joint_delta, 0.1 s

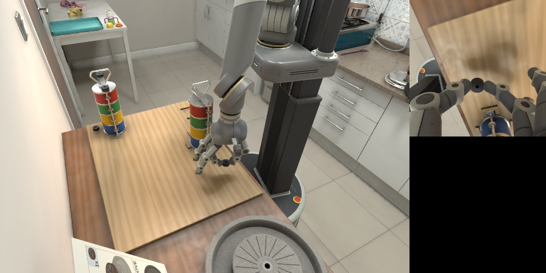R joints -50 39 0 121 -6 23 50, 346 342 84, 0 0 -100, 99 -10 0, 20, tips 0 -23 175, 30 95 176, 0 20 177, -30 97 175. Torso joints 856. Base. Camera 569 918 701, -19 -74 -64, -97 24 1

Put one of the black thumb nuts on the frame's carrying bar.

R501496501501497503496485t500508497i500500500m500487495r500498501 B500500500
